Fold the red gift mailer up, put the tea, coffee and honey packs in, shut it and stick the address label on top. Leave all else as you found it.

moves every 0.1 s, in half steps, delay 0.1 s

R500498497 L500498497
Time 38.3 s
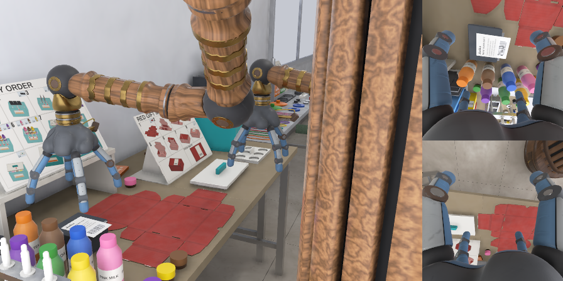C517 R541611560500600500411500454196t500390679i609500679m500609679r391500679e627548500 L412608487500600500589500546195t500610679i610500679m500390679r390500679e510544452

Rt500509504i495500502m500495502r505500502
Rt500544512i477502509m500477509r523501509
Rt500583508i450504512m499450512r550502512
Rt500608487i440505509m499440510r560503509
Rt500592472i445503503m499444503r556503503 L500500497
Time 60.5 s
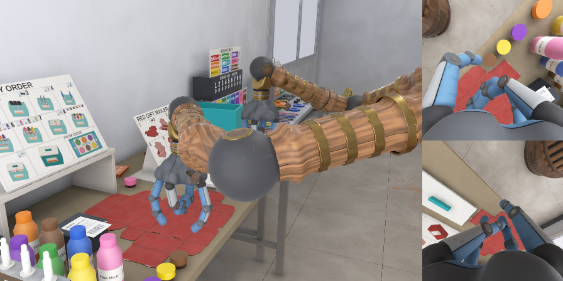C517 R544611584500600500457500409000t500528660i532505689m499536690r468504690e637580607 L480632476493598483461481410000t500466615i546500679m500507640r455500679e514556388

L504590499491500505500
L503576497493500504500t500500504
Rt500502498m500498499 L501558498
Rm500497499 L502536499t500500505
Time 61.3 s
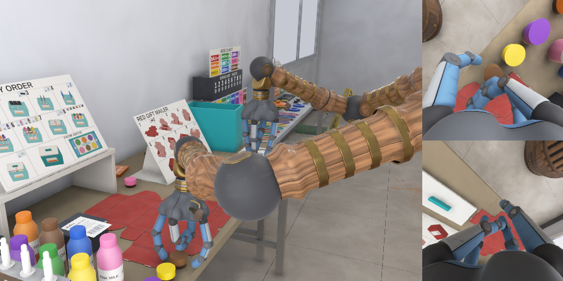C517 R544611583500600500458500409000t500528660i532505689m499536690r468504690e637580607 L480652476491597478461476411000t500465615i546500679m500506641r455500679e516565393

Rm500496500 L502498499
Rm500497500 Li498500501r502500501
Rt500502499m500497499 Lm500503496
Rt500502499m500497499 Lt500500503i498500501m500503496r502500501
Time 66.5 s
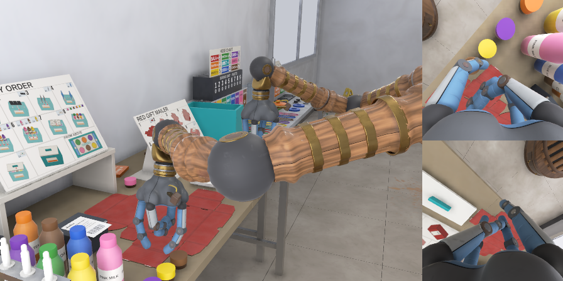C517 R544611583500600500458500409000t500527661i532505689m499536690r468504690e637580607 L467640474490597477461475411000t500466615i528500681m500507639r467500682e514557394

Lt500500504i504500500r496500500
Lt500500505i504500500r496500499
Lt500500506i504500500
Lt500500507i504500500r496500499
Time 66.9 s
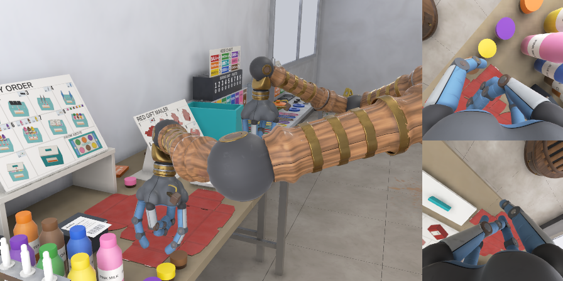C517 R544611583500600500458500409000t500527661i532505689m499536690r468504690e637580607 L467640474490597477461475411000t500465615i533500681m500507639r462500681e514557394

Li504500500m500504494r496500499
Li504500499r496500499
Lt500502503i504500499r496500499
Li504500499m500504494r496500499
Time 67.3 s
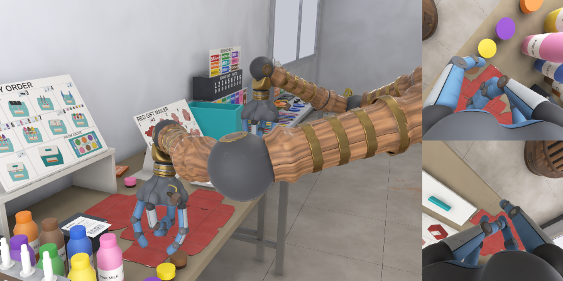C517 R544611583500600500458500409000t500527661i532505689m499536690r468504690e637580607 L467640474490597477461475411000t500465615i537500681m500506640r458500680e514557394

Li504500499m500504494
Li504500499m500504494
Lt500500506i505500499m500506491
L532504504t500500507
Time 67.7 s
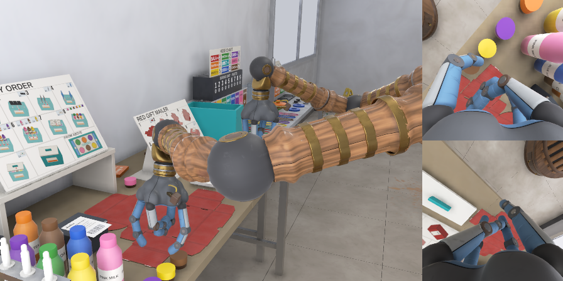C517 R544611583500600500458500409000t500527661i532505689m499536690r468504690e637580607 L467640474490597477461475411000t500466615i542500680m500507639r455500679e514557394

L574510511502500499500m500506491
L574522511
L545534504
L521542500t500501504
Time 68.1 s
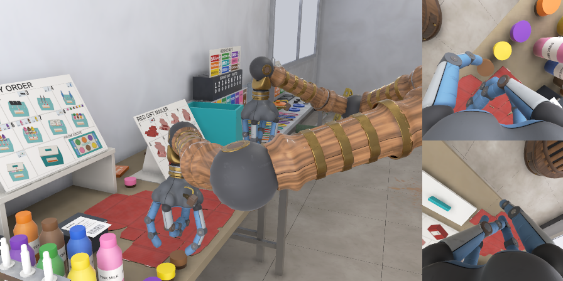C517 R544611583500600500458500409000t500527661i532505689m499536690r468504690e637580607 L479644476490597478461476411000t500465615i545500679m500507639r455500679e516563392

L506542500e505518511
L502530499e503510510
Lt500501505
Lt500501506
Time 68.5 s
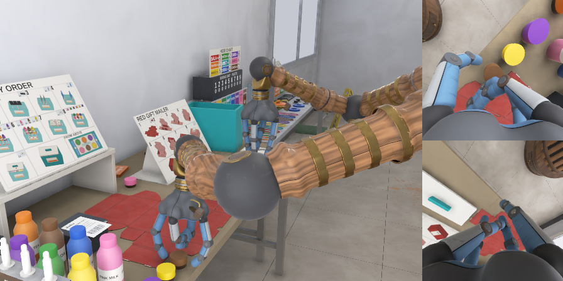C517 R544611583500600500458500409000t500527661i532505689m499536690r468504690e637580607 L480652476490597477461476411000t500465615i545500679m500507639r455500679e516565393

hold
Lt500500507i495500500r505500500
Li494500501m500506491r506500501
Li494500501r506500501
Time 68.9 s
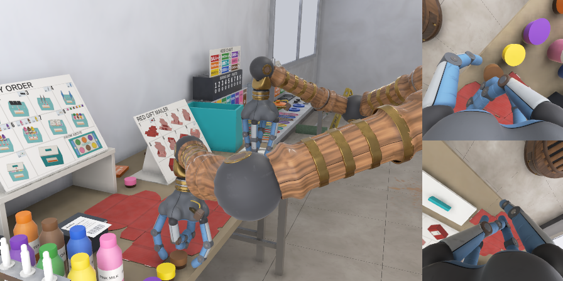C517 R544611583500600500458500409000t500527661i532505689m499536690r468504690e637580607 L480652476490597478461476411000t500465615i543500679m500507639r457500679e516565392

Lt500501505i494500501r506500501
Lt500502504i494500501m500506491r506500501
Li494500501r506500501
Lt500501505i494500501m500506491r506500501
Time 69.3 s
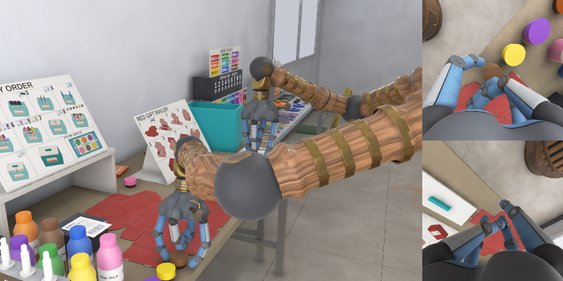C517 R544611583500600500458500409000t500527661i532505689m499536690r468504690e637580607 L480652476490597478461476411000t500465615i536500681m500507639r464500681e516565392

Lt500500506i494500500m500506491r506500501
Lt500500507i494500500r506500500
Li494500500r506500500
Li494500500r506500500
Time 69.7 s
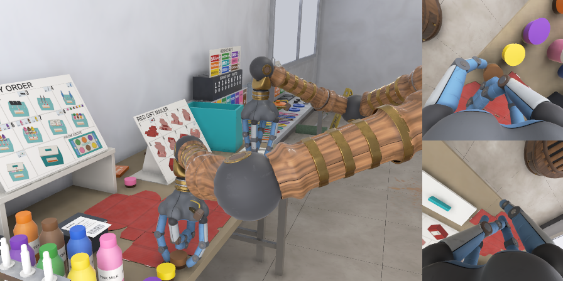C517 R544611583500600500458500409000t500527661i532505689m499536690r468504690e637580607 L480652476490597478461476411000t500465615i530500682m500507639r468500682e516565392

Li494500500r506500500
Lt500501505i494500500r506500500
Lt500501504i494500500r506499500
L501498498r506499500
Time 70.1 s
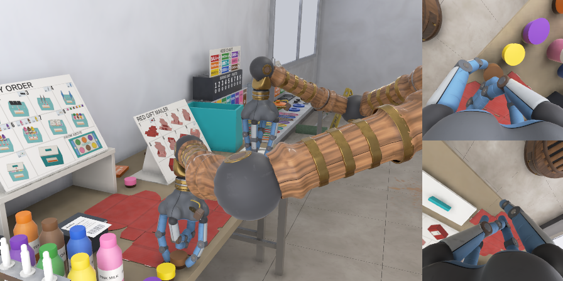C517 R544611583500600500458500409000t500527661i532505689m499536690r468504690e637580607 L480651476490597478461476411000t500465615i528500684m500507639r468500685e516565392

L501494498t500501505i492500499r508499499
L501492498t500501506i491500498r509499498
L502490499
L502490499
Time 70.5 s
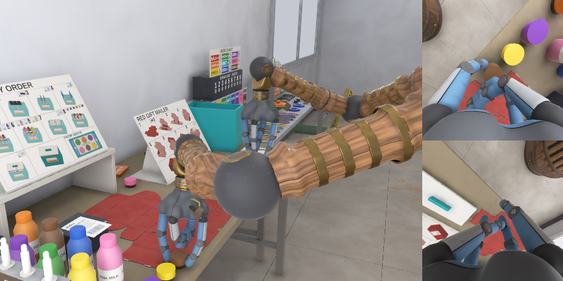C517 R544611583500600500458500409000t500527661i532505689m499536690r468504690e637580607 L480650476490597478461476411000t500465615i528499685m500507639r468499686e516565392

hold
hold
hold
Lt500501504i506500500r494500500
Lr494501500
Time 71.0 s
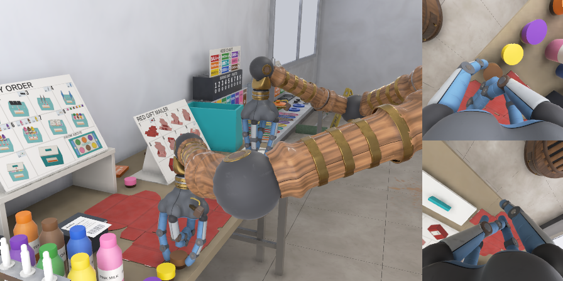C517 R544611583500600500458500409000t500527661i532505689m499536690r468504690e637580607 L480650476490597478461476411000t500465615i528500686m500507639r468499687e516564392

Lt500501505i506500500r494501500
Lt500500506i506500500r494501500
Li506500500m500506491r494500499
Lt500500507i506500500r494500499
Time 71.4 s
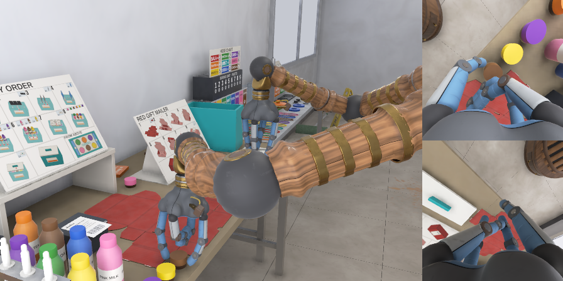C517 R544611583500600500458500409000t500527661i532505689m499536690r468504690e637580607 L480649476490597478461476411000t500465615i535500685m500507639r461500686e516564392

Li506500499r494500499
Li506500499r494500499
Lt500501505i506500499r494500499
Lt500502504i506500499r494500499
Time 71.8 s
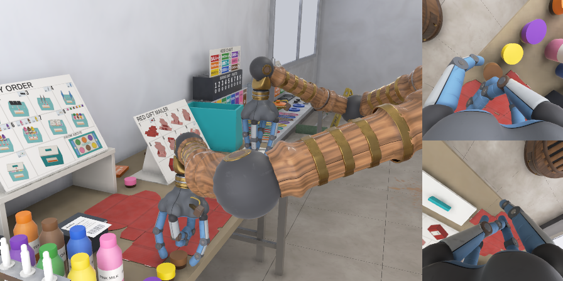C517 R544611583500600500458500409000t500527661i532505689m499536690r468504690e637580607 L480650476490597478461476411000t500465615i542500684m500506640r454500685e516564392

Li506500499r495500499
Lt500501505i506500499r497500498
R498500499501502502500 L499492498t500500506i504500498m500507490r500500498
R473508501502510508500e492480508 L496462501502498501500t500500507i501500498r502500498
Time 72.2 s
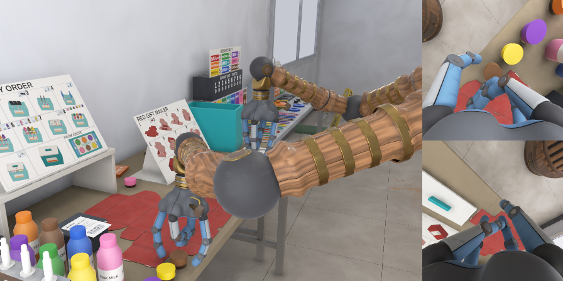C517 R544611583500600500457500410000t500527661i532505689m499536690r468504690e637580607 L480649476490597478461476411000t500466615i548500683m500507639r449500683e516564392

R450516506503520512500e488458518 L490432503505494503500i499500498r504500498
R440518508504524515500e486452518 L476442511512486505500i497500497r504500497
R438520507503526518500e485460512 L461472517519478509500i496500498r504500497
R436520507503526518500e480480501 L456490520522472511500t500501505
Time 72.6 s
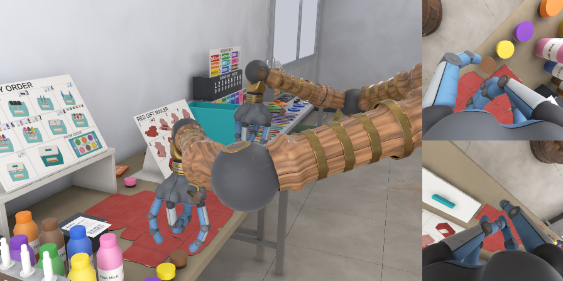C517 R533615585492600503445498417000t500527661i532505689m499536690r468504690e635571611 L476639478489598483469480407000t500465615i547500680m500507639r453500680e515561390

R435520505503526518500e474502488 L453492519522472511500
R437520505505524517500 L453492519522472513500
R438522507505524517500 L453492519522472513500
R436520507505526519500 L456492520522474513500t500500506
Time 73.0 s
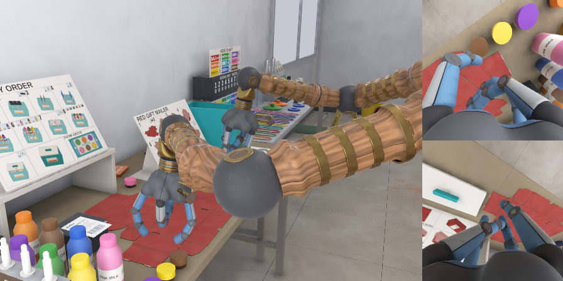C517 R518619587481598508431492428000t500527661i532505689m499536690r468504690e629573608 L465637483483598496491494401000t500465615i545500679m500507639r455500679e517564389

R436520507505526519500 L456492522523474515500t500500507e504514501
R437520505503526520500 L456492520523472515500
R437522505503526518500e465530464 L456492520522472513500m500507490
R436522507505526517500 L456492520522472513500
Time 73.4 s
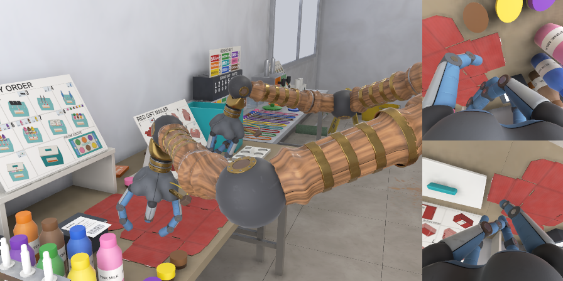C517 R503624589471595515419484443000t500527661i532505689m499536690r468504690e623577602 L455636488474596507511510401000t500465615i545500679m500507639r455500679e518567388

R435522505505524517500 L456492522522474513500t500501505
R438520507505524519500 L456492522522474513500
R439522506505526519500 L458494522522474513500
R443520505507524517500 L460492521520474513500
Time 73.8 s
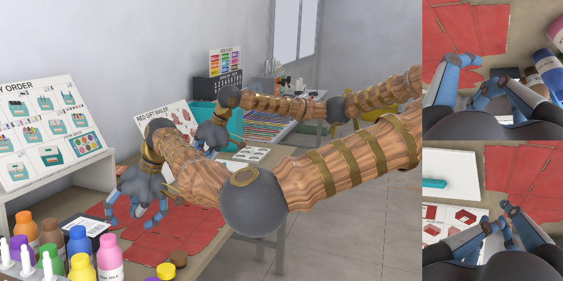C517 R489629591464590523413476458000t500527661i532505689m499536690r468504690e615581595 L444634493464592516530527408000t500465615i544500679m500507639r455500679e519572390

R451516503506520513500 L467494517518478512500t500501506e504514513
R466510503503514510500 L478494512513486509500t500500507
R482504501502508508500 L487496506508492506500
R494500500 L497496503503496503500
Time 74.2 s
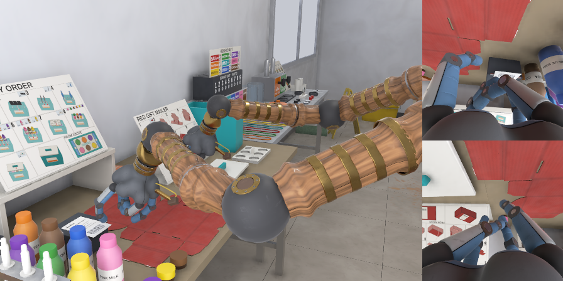C517 R479632592461587530410470469000t500527661i532505689m499536690r468504690e609582590 L437634497455587520540539417000t500465615i544500679m500508639r455500679e520574391

hold
L502498501t500501505
hold
hold
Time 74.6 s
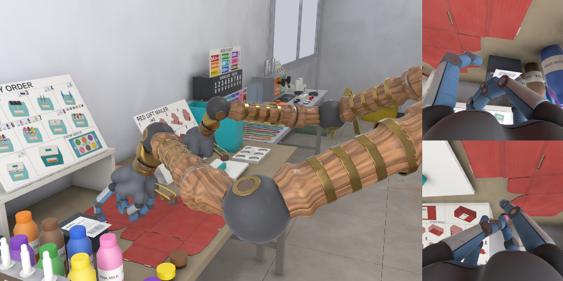C517 R478633592459586531410469469000t500527661i532505689m499536690r468504690e609582590 L436633497454587520540540418000t500465615i544500679m500507639r455500679e520574392

hold
Lt500501506
R504496501 Lt500500507
hold
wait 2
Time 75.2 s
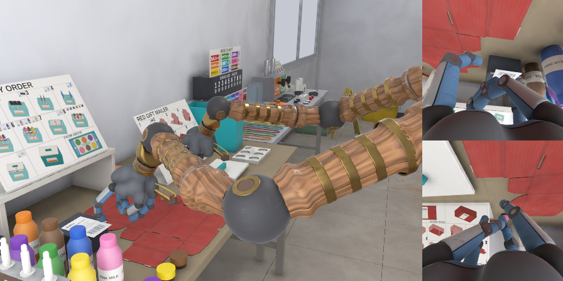C517 R479632592459586531410469469000t500527661i532505689m499536690r468504690e610582590 L437633497454587520540540418000t500465615i544500679m500507639r455500679e520574391

Lt500498526i488496510m500492529r512497511
Lt500507545i488495510m499465549
Lt500505539
Lt500513536i493498500m499488513r507499500
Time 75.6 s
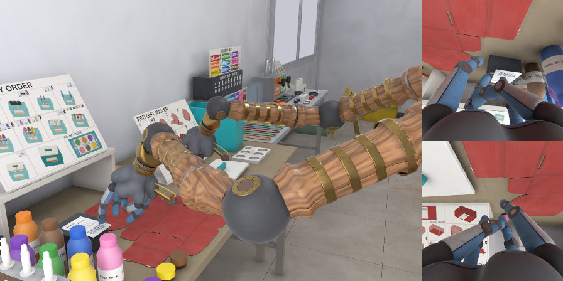C517 R478632592459586531410469469000t500527661i532505689m499536690r468504690e610582590 L436633497454587520540540418000t500460644i536495690m499458690r463497690e520574392

Lt500506509i496500500m500506501r505499500
Lt500505505i498500500m500501501
Lt500506505m500505499
Lt500507506m500506499
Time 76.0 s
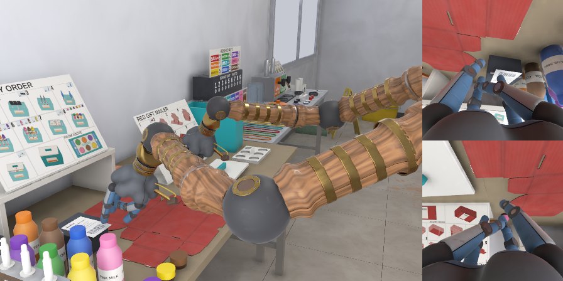C517 R478632592459586531410469469000t500527661i532505689m499536690r468504690e610582590 L436633497454587520540540418000t500469656i532495690m499455692r468496690e520574391

Lt500506505
R503508497501500504500e498500499 L510498497504494501500t500507505
R505526495504500507500 L519500495513482503500t500501501m500504499
R505538495508498508500 L528500495520476505500t500500499
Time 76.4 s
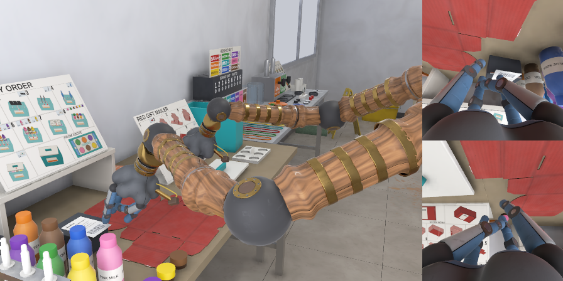C517 R479635592457584532411467469000t500527661i532505689m499536690r468504690e611583590 L438634497453585521545544422000t500474659i532495690m499460691r468496690e522577390

R507544494509498510500 L531500493522474504500t500499499m500503499
R507540494507498511500 L528510495520476505500m500503499
R507538494507498509500 L520530497516480504500t500499499m500502499
R503528497 L503552497509486502500t500501500m500502499e521536507
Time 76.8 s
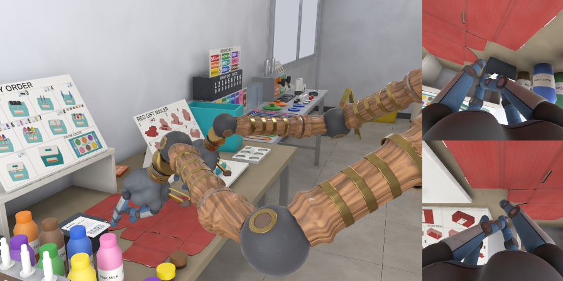C517 R479644590451579536414463466000t500527661i532505689m499536690r468504690e616590588 L443636496446580524556556439000t500474659i532495690m499461691r468496690e529588386

R502520499 L483570498t500500499m500501499e511522518
R501514502 L477566500t500501500m500501499e506516521
R502512499 L488548501t500500499m500501498e507514517
R505506495 L502524499t500501500m500499499e505510509
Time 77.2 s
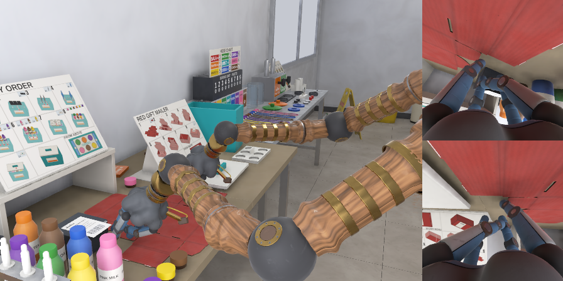C517 R479648591451579537414463465000t500527661i532505689m499536690r468504690e616592587 L439650496445580524558557441000t500475658i532495690m499462691r468496690e531592388

R509500489 L513506503501500502500t500500499m500497499e505506503
R515498488501502502500i501500500 L517500502501502502500t500500501m500499499
R523498487501504502500 L513500503500504500500t500498501m500502499
R532500489500508500500 L509500502500508500500t500498501
